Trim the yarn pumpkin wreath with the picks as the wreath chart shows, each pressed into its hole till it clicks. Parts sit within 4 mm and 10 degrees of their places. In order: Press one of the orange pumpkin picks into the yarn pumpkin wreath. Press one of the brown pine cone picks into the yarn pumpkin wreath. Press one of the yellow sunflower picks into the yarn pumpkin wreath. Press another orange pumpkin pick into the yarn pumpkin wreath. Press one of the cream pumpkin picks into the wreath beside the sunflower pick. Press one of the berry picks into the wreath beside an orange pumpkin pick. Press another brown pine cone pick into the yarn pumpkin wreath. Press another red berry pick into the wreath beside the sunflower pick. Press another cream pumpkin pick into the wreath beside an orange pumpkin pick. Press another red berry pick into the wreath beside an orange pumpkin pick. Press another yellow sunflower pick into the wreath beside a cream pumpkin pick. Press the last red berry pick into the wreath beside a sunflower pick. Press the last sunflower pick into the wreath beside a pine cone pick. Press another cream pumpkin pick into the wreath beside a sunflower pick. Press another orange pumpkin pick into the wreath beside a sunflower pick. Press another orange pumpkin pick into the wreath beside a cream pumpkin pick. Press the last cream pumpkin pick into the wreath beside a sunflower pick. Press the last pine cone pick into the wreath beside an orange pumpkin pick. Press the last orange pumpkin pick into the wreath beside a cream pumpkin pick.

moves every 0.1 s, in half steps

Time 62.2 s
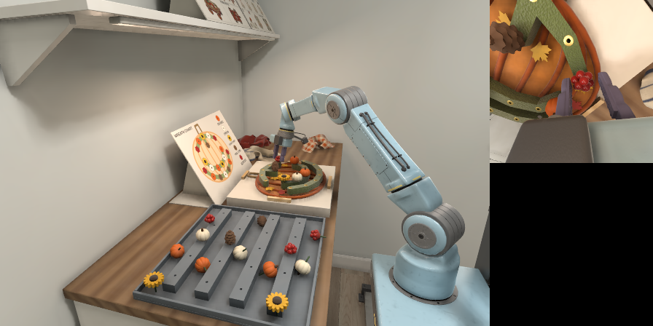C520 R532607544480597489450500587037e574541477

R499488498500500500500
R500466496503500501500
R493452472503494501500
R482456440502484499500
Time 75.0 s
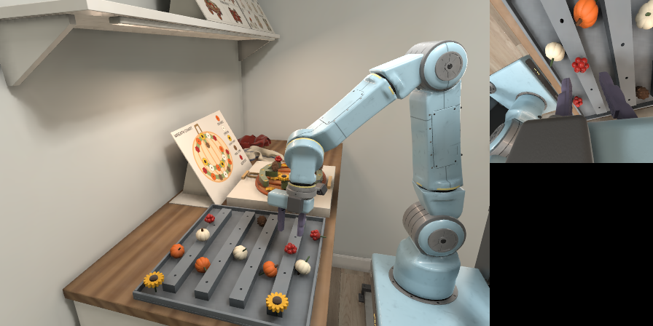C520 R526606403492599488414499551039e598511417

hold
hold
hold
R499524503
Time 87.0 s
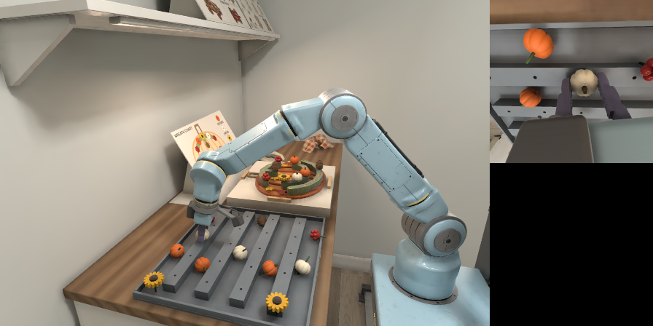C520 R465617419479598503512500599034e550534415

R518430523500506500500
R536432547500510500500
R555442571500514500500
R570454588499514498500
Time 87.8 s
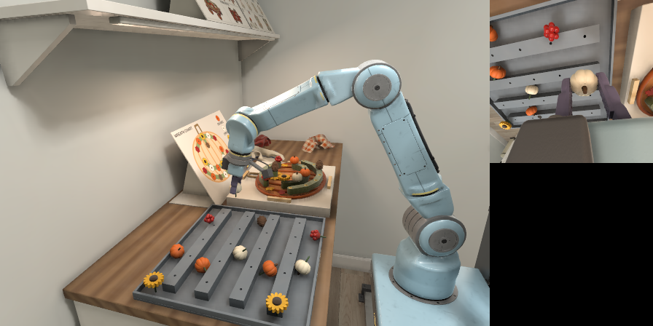C520 R486596448479598506528500596034e573519424

R580488601500514500500
R580490601500512500500
R579494597499512498500
R579496599500514500500
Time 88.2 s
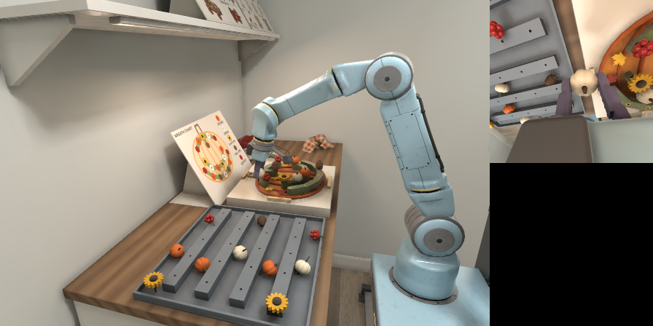C520 R504593470480598508538500593034e583516430

R579498599500514500500
R579498599502512499500
R579502599502512499500
R580504601500514500500
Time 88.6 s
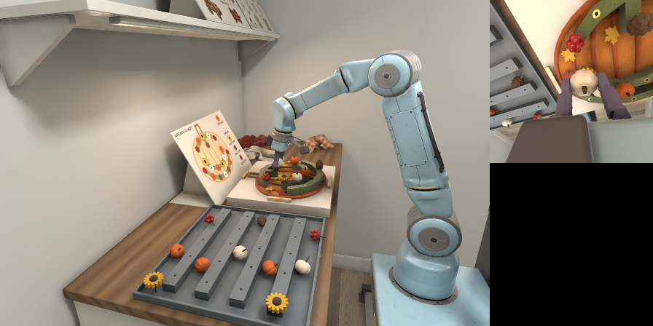C520 R524593495481598511548499588034e588515435

R578506600500514500500
R578510600502514499500
R573512591500514500500
R567514583500514500500
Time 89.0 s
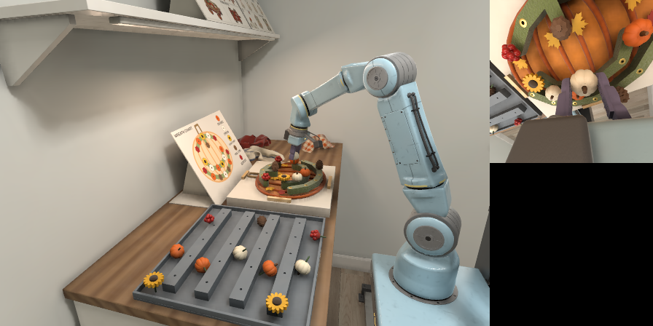C520 R540595517483598512557500582034e588517444

R556518569502512499500
R541522553502510499500
R528526535500508500500
R518528523500506500500
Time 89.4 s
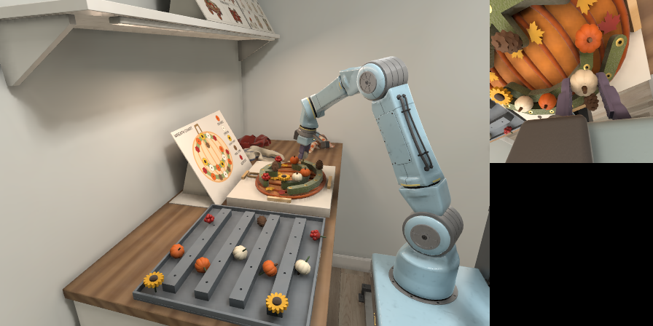C520 R550599528484598514563499578034e587520452

R507518510
R502506504
hold
hold
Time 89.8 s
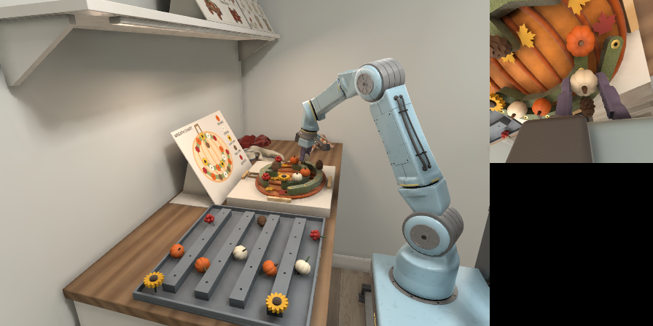C520 R551602530484598514564499577034e587521453

R498504501
R496506502
R496508502
R500508500
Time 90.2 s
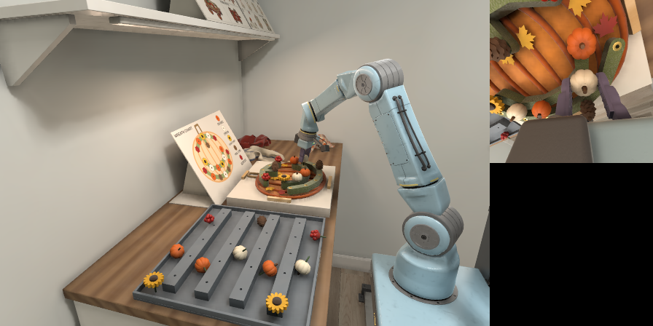C520 R551604531484598514564499577034e586521454

R500512500
R500512500
R500508500
hold
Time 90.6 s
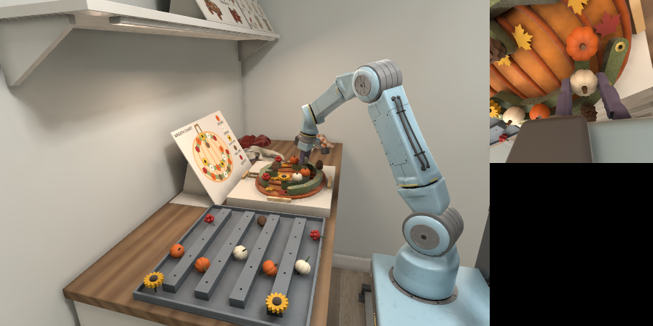C520 R551606531484598514564499577034e586522454

hold
R499512498e490504498
R499522498
R500524500
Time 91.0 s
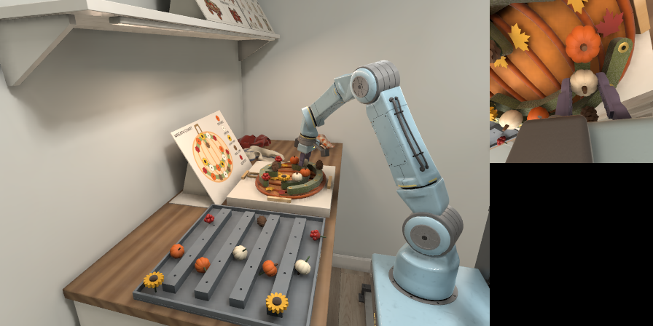C520 R551608531484598515564499577034e584522454

R500522500
R500522500
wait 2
R498508501
R498496501
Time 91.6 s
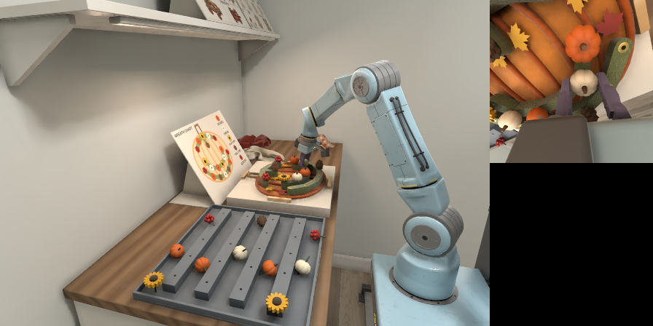C520 R551608531484598515564499577034e584522454

R498494501
hold
hold
R500496500
R500496500500500500510
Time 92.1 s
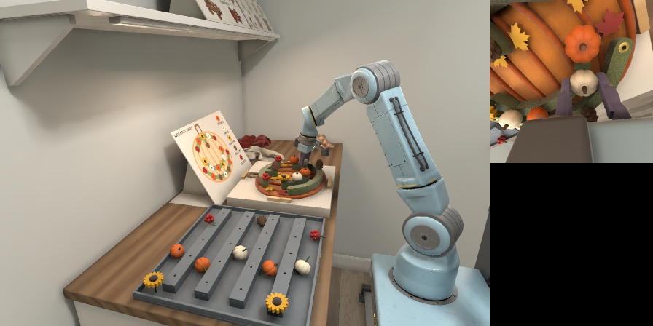C520 R551607531484598514564499577034e584522454

R500496500500500500508
R500498500
hold
R500496500
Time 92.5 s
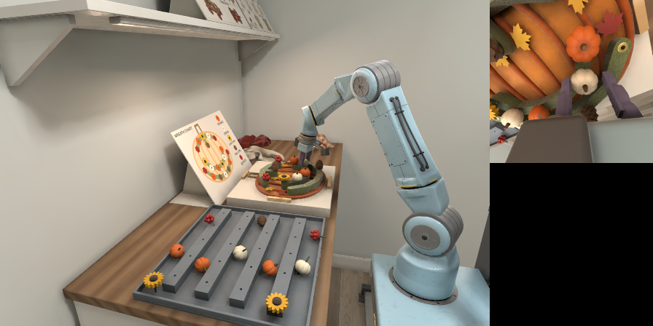C520 R551607531484598514564499577043e584522454

R498476496
R491452491
R469446468500494500500
R445454442500488500500
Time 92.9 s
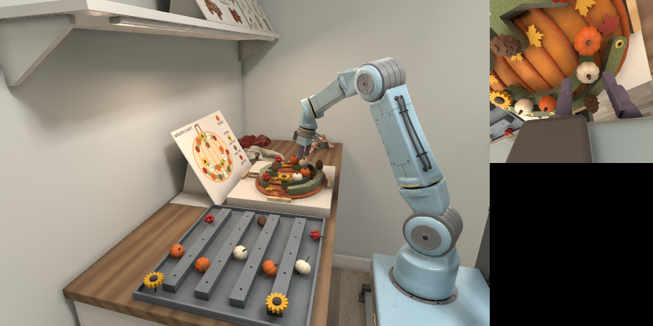C520 R548599527484598514563499578043e586520450

R424460421500484500500
R415472412500484500500
R411482408500486500500
R410488406500488500500
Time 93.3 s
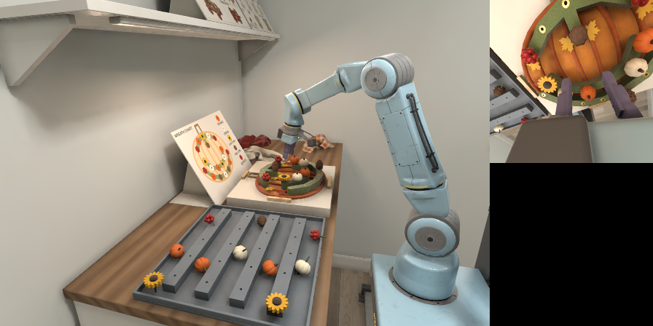C520 R530592508482598512553499585043e586517440

R411492408497488499500
R409496409497488499500
R409500409500488500500
R407502405500486500500
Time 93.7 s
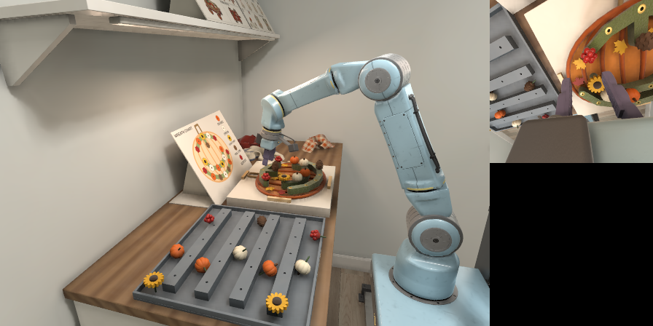C520 R510591488482598510545499589043e581518434

R408506407500486500500
R409508409498488501500
R408514407498488501500
R411518408501488502500
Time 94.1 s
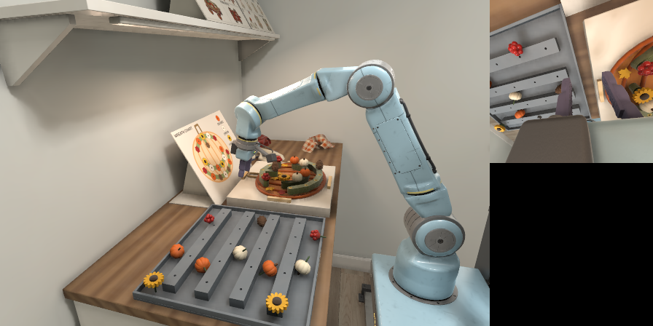C520 R490593467481598508537500593043e571521430

R411524408501486502500
R416528414500486500500
R429534428500488500500
R444538440498490501500
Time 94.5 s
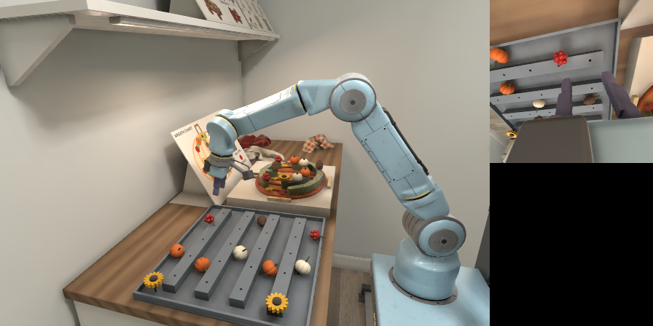C520 R472599448480598506527499596043e559528425

R462544458498492501500
R476544478500494500500
R490526489
hold
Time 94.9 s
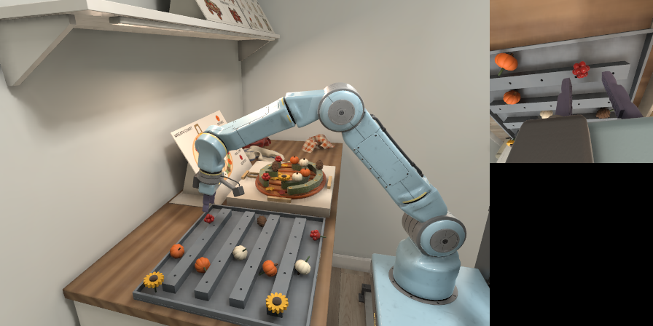C520 R466607442480598505523500597043e552532423

hold
hold
hold
R500500500
R500514500500500500496
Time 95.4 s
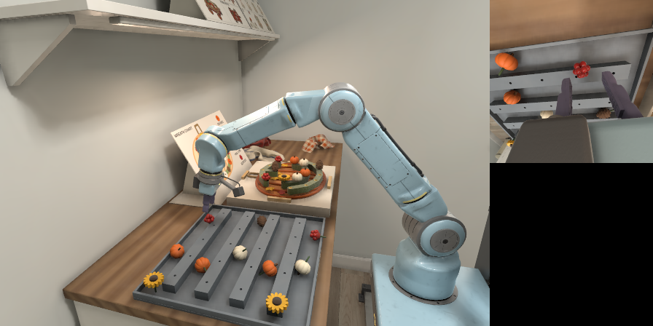C520 R466607442480598505523500597043e553532423

R499534498
R499546498
R500544500
R501534502
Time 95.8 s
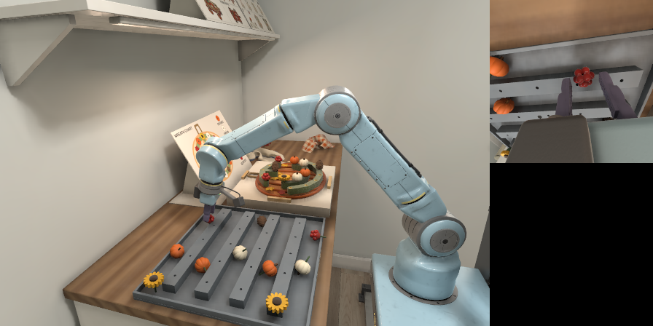C520 R466614441480598505523500597039e550534423

R501520502
R501510502
hold
hold
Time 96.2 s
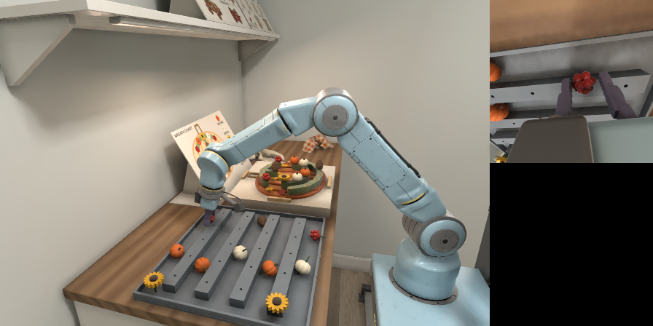C520 R466618442480598505523500597039e549535424

hold
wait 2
R500500500500500500462
hold
hold
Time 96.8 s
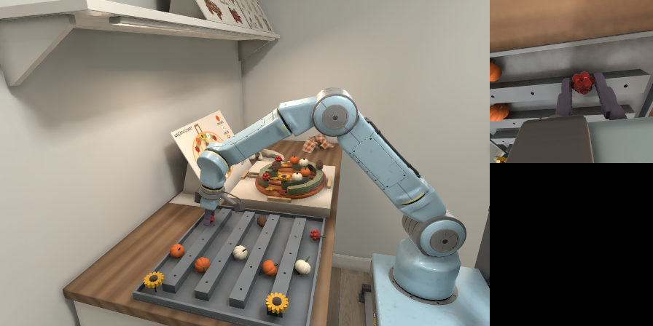C520 R466618442480598505523500597031e549535424

hold
hold
hold
R500474500
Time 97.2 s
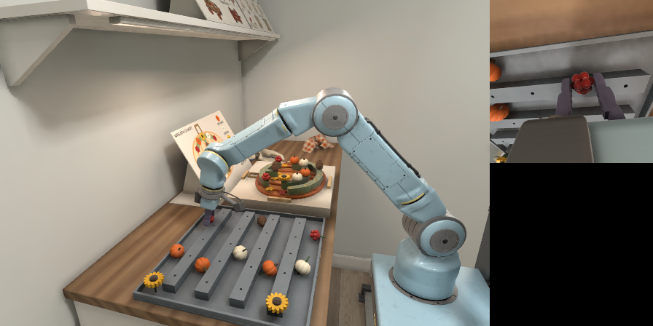C520 R466618442480598505523500597030e549535424

R502444504
R515424517500504500500
R528420535500510500500
R549424560500516500500
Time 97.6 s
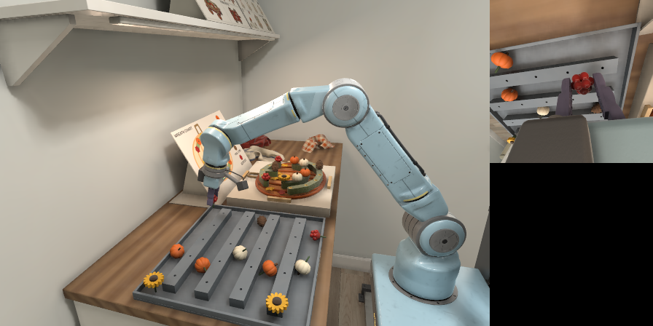C520 R471601447480598506528500596030e555530424

R566436581500520500500
R576454592502520499500
R579464595502518499500
R580472597501518497500
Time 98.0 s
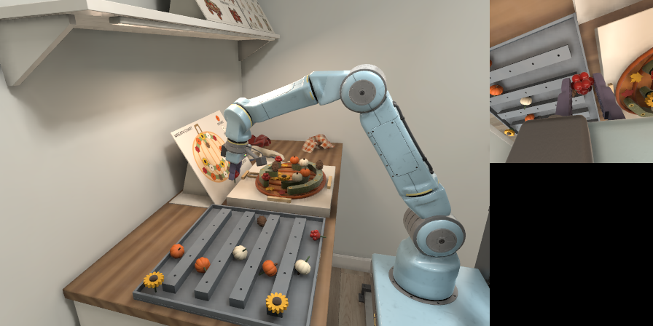C520 R487591468481598510542499591030e568523429

R583478598499518498500
R582484596500516500500
R584486599502518499500
R582490600502518499500
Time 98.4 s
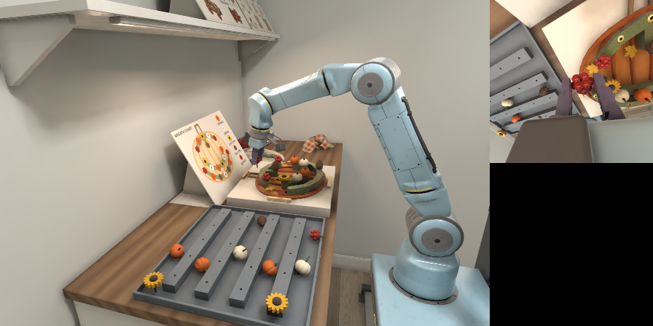C520 R505588490483598512554498584030e576519435

R582494600502518499500e518496523
R583498598502516499500
R582502596501516497500
R584506599499518498500
